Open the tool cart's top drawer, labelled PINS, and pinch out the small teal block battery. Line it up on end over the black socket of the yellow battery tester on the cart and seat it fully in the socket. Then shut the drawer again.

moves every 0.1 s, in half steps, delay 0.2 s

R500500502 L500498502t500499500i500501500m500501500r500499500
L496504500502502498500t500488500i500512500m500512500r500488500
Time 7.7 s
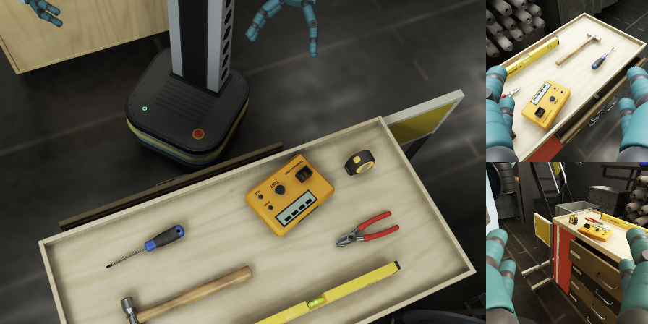C565 R411746470596507474474493404112t519434631i519566631m481566631r481434631e367792542 L532719424477550416405509531112t519566631i519434631m481434631r481566631e585740513

L490514494506504496500
L478534484516508490500t500489500i500511500m500511500r500489500
L464556472526514484500t500489500i500511500m500511500r500489500
L448580462534518478500t500489500i500511500m500511500r500489500
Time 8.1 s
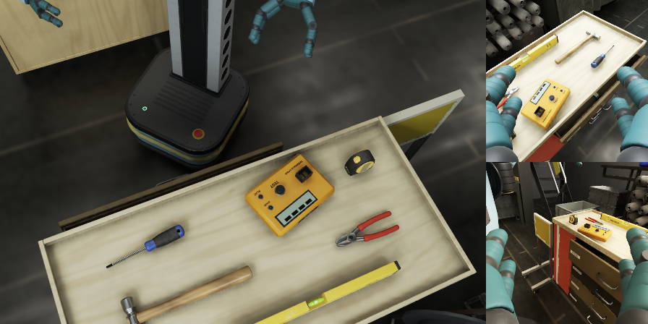C565 R411746470596507474474493404112t519434631i519566631m481566631r481434631e367792542 L531720423476552418406509533095t519555631i519444631m481444631r481556631e585740512

L436600454538522474500t500489500i500511500m500511500r500489500
L428612454538522470500t500489500i500511500m500511500r500489500
L424620460534520468500t500489500i500511500m500511500r500489500
L424622466528518468500t500489500i500511500m500511500r500489500
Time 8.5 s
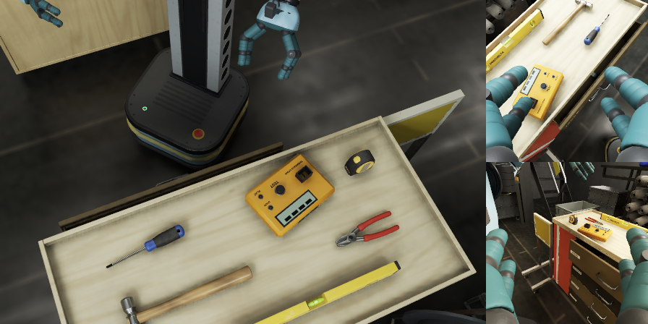C565 R411746470596507474474493404112t519434631i519566631m481566631r481434631e367792542 L522735417476570433412513545071t519543631i519455631m481455631r481545631e585733501

R500498504 L424624472520516468500t500490500i500511500m500511500r500489500
L424626480514516468500t500495500i500505500m500505500r500495500
L424628486510516468500t500497500i500505500m500505500r500495500
L424630490506516468500t500498499i500502499m500502499r500497499
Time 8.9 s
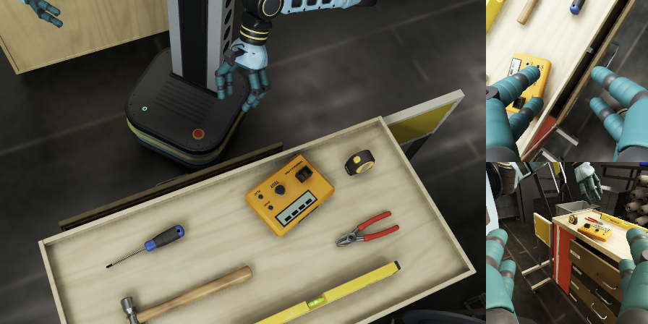C565 R411746470596507474474493404112t519434631i519566631m481566631r481434631e367792542 L509756410485584447420521557046t519530631i519468632m481468632r481532632e581732480

L426630494504514470500i500502499m500502499
L426632498502514470500t500498499i500502499m500502499r500498499e428568412
L428632500500514472500t500499500e420572424
L428632502498516472500i500501500m500501500r500499500
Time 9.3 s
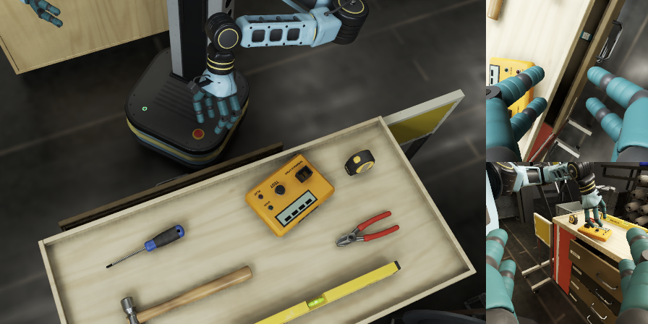C565 R411746470596507474474493404112t519434631i519566631m481566631r481434631e367792542 L497779408496588453431532565040t519527631i519471631m481471631r481529631e572741461

L430632502498516472500
L432634502496516472500t500501501i500501501m500501501
L434636502494516472500t500501500
L436638500494516472500t500501500i500501500m500501500
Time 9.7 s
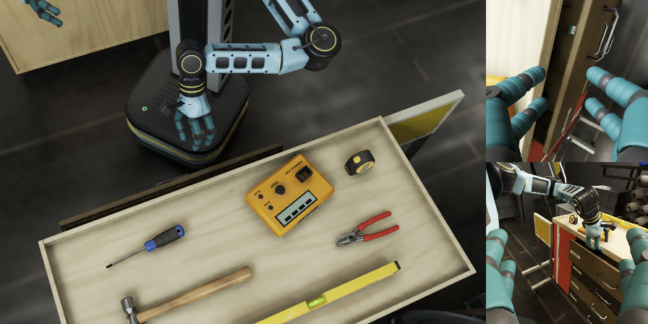C565 R411746470596507474474493404112t519434631i519566631m481566631r481434631e367792542 L485802408507588453443542570039t519526631i519472631m481472631r481528631e558754449

L438638498494514474500
L444630496494514476500
L450618494494512478500
L462594494494510482500
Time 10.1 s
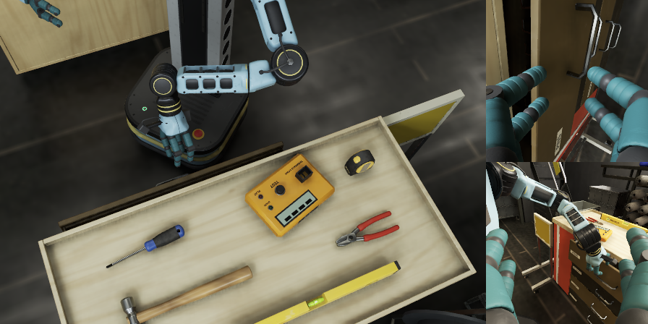C565 R411746470596507474474493404112t519434631i519566631m481566631r481434631e367792542 L475825407518585450457552573039t519528631i519473631m481473631r481528631e542767444

L474566494496506488500e442514494
L486540496496504494500e464498492
hold
hold
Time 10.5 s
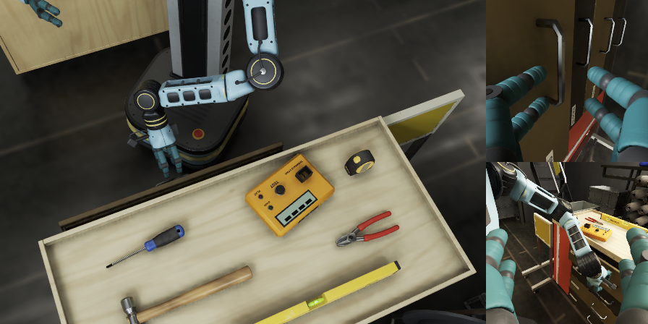C565 R410746470596507474474493404112t519434631i519566631m481566631r481434631e367792542 L468841407524581447466558574039t519528631i519473631m481473631r481528631e529774444

hold
L500498500
hold
L500500498
L504506492
L508514484
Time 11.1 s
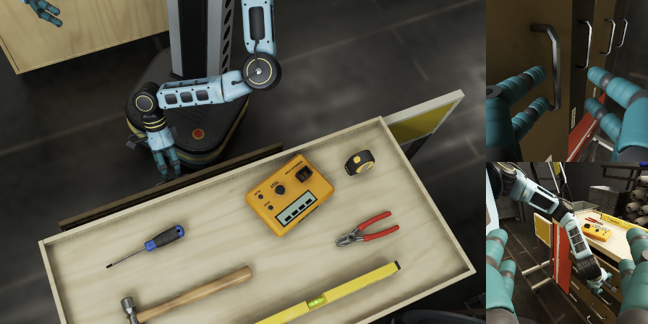C565 R410746470596507474474493404112t519434631i519566631m481566631r481434631e367792542 L468843406524581446467559574039t519528631i519473631m481473631r481528631e527773443

L512526476
L512536476
L508542486
L502540500
